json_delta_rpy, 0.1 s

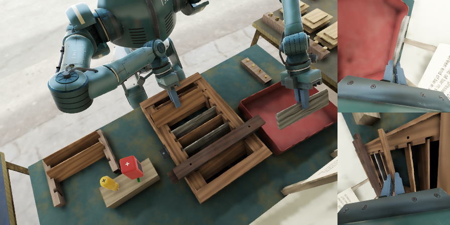R 364 -56 122, 61 -1 -79, -79 0 -61, 7. L 617 303 133, 66 -6 -75, 74 -6 66, 7. Base. Camera 708 -236 743, -46 19 -87, 51 86 -8

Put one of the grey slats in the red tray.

{"right": {"position": {"x": -7.4, "y": 9.1, "z": -1.6}, "grip": 0.00}, "left": {"position": {"x": 1.6, "y": 2.0, "z": -18.1}, "grip": 0.00}}
